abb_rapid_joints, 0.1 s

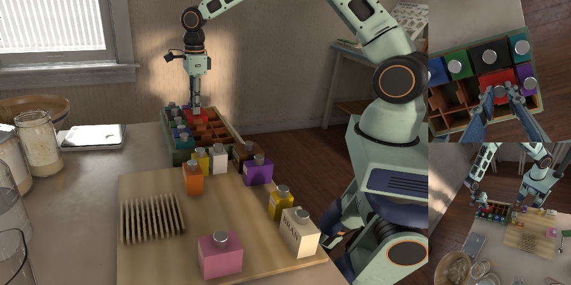R joints 33 44 31 83 -25 59 -27, 585 -133 92, 0 0 -100, 50 -86 0, 25. Torso joints 426. Base. Camera 291 762 480, 21 -85 -49, -97 -25 2
MoveAbsJ [33.4,44.3,31.0,83.1,-24.9,59.4,-27.0], vmax, fine, tool0;
g_MoveTo 24.9;
Set_torso [425.9];
Set_base [0.0,0.0,0.0];

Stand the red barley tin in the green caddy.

MoveAbsJ [33.4,44.3,31.0,83.4,-24.9,59.1,-26.9], vmax, fine, tool0;
g_MoveTo 41.1;
